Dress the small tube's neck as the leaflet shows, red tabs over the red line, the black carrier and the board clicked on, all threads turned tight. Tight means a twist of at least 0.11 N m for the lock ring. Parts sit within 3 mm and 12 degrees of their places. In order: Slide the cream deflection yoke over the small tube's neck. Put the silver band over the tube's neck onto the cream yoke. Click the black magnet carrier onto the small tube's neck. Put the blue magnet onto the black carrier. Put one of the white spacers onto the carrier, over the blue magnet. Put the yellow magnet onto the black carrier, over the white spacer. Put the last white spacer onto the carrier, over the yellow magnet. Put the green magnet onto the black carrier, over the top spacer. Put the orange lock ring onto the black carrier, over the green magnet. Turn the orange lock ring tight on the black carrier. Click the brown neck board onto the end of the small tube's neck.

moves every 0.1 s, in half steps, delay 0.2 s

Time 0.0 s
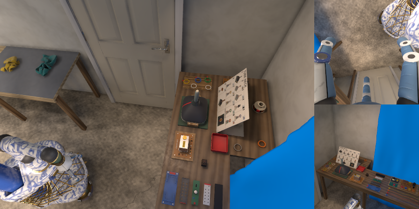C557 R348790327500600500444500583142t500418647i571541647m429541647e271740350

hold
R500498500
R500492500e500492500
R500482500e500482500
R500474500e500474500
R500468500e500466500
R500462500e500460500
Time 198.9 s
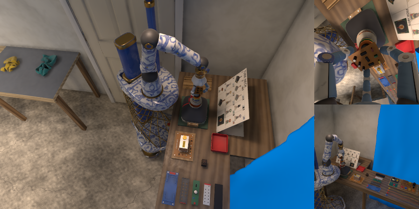C557 R545770445500600500531500405069t500459647i537522647m463522647e478661447

Ri502501500m499501500
R500498500
R499488498
R501478497
R499474498
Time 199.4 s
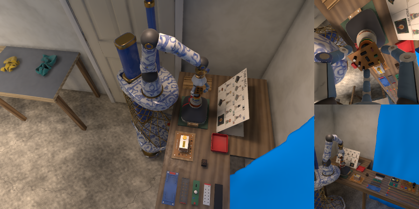C557 R545769445500600500531500405076t500455647i539523647m460523647e478661447

R499478498
R500488500
R500496500
hold
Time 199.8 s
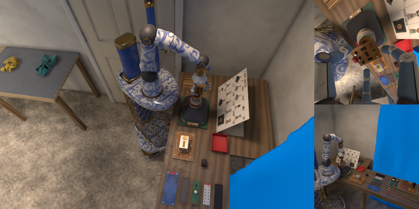C557 R545765445500600500531499405076t500454647i539523647m460523647e476660454

Rt500503500i498498500m502498500
Rt500509500i493495500m507495500
Rt500512500i490494500m510494500
Rt500513500i489494500m511494500
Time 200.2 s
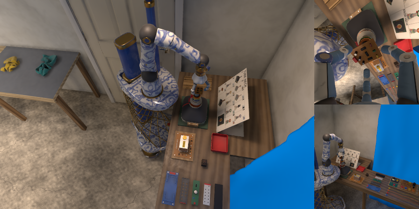C557 R545764445500600500531500405074t500456647i539522647m461523647e476660455

Rt500513500i489494500m511494500
Rt500513500i489494500m511494500
Rt500513500i489493500m511494500
Ri488493500m511494500
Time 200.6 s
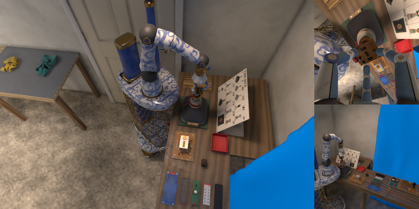C557 R545764445500600500531500405044t500472647i527515647m473515647e476660455

Rt500507499i494497499m505497499
Ri494497499m505497499
Ri498499499m502499499
hold
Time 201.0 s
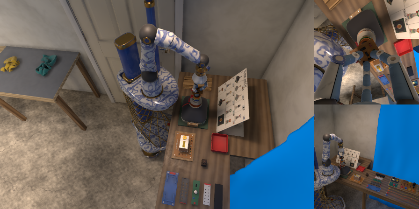C557 R545764445500600500531500405020t500483647i516509647m484510647e476660455

hold
Ri499499500
hold
R500508500
R500516500
R500520500
R500522500i500501500
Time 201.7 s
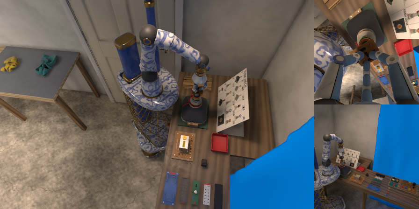C557 R545766445500600500531500405016t500485646i513507646m485509646e476660453

R499520498m500499500
hold
R499520498500502500500
hold
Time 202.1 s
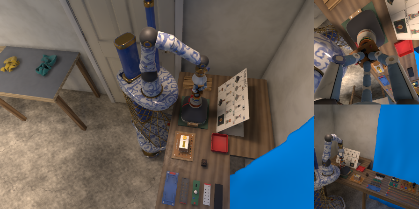C557 R545767445500600500531500405014t500486645i511507645m485510645e477661449

hold
R500496496
R498476495i502500501m500498501
R497454497499500503500t500493501i507504501m495502501e502494629
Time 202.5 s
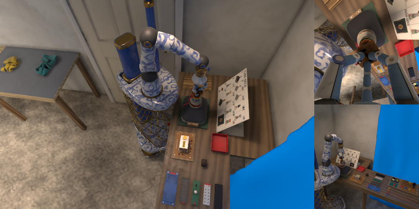C557 R545766445500600500530500405014t500486645i511507645m485510645e477661449

R498442501t500481501i517510502m485509501e508502628
R498436492500500500500t500474501i523513501m479512501e497506589
R490434474502500499500t500479500i520511500m482511500e493504552
R484446455
